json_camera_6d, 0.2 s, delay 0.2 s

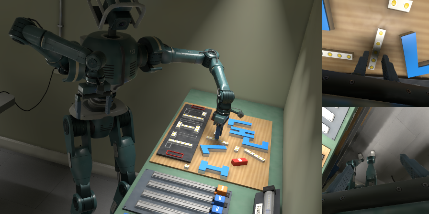R -256 22 1527, -12 90 42, -82 14 -55, 110. L 285 139 2000, -12 89 44, -42 35 -83, 31. Base. Camera 977, 12 -90 -42
{"right": {"position": [-0.256, 0.022, 1.527], "rotation": [0.556, 0.409, -0.724, -0.823, 0.145, -0.550], "gripper": 0.110}, "left": {"position": [0.285, 0.139, 2.000], "rotation": [0.898, 0.283, -0.338, -0.425, 0.352, -0.834], "gripper": 0.031}, "base": [0.000, 0.000, 0.000]}

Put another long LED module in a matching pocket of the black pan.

{"right": {"position": [-0.256, 0.022, 1.527], "rotation": [0.556, 0.410, -0.723, -0.823, 0.145, -0.550], "gripper": 0.110}, "left": {"position": [0.284, 0.147, 2.004], "rotation": [0.894, 0.285, -0.345, -0.432, 0.350, -0.831], "gripper": 0.031}, "base": [0.000, 0.000, 0.000]}
